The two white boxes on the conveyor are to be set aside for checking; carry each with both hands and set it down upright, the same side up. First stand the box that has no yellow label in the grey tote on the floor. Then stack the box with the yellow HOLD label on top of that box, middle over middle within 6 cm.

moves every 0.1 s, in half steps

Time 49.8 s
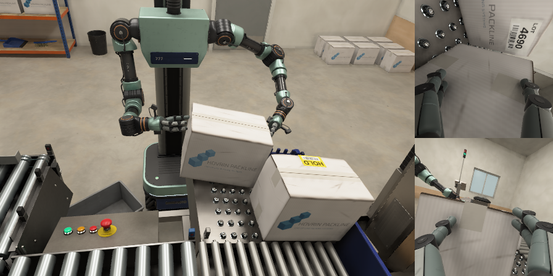C538 R487669488599486502497466406099t500441646i512558646m488558646e418690565 L578700500451532419509409459126t500575645i512426647m488426647e597645618

R509486505466494502500
R511486504469488505500t500501500
R513488504472484508500
R515488505474482509500
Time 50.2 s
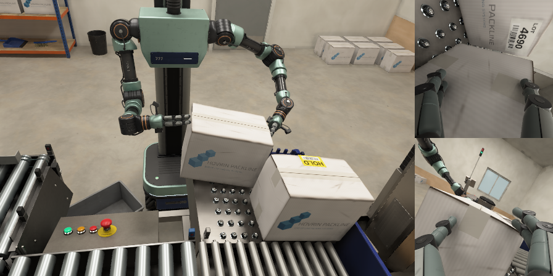C538 R488666489598491515508447416099t500442645i512558646m488558646e419688557 L578700500451532419509409459126t500575645i512426647m488426647e597645618

R517490505476480511500t500500501
R517492505479478514500t500499501
R518496503486478517500
R520500502496478520500
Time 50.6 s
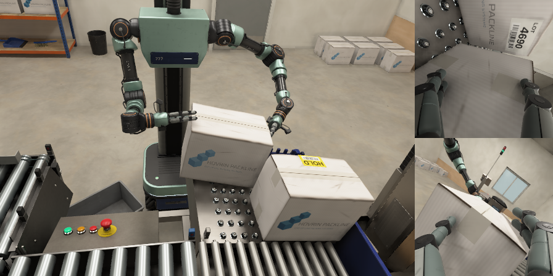C538 R492665490595505532528438427100t500440646i512558646m488558646e424683547 L578700500451532419509409459126t500575645i512426647m488426647e597645618

R520502502500480519500 Lt500499500
R512504502500488513500t500501500 Lm500501500
R503508503
R499512502t500502500
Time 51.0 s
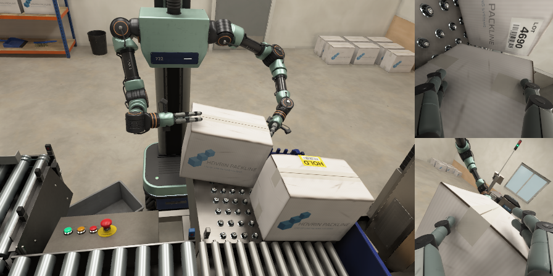C538 R494666491590514542542442430101t500440645i512558646m488558646e427678542 L578700500451532419509409459126t500575645i512426647m488426646e597645618

R497512501
R499512502
R499510502 Lm500501501
Rt500503501
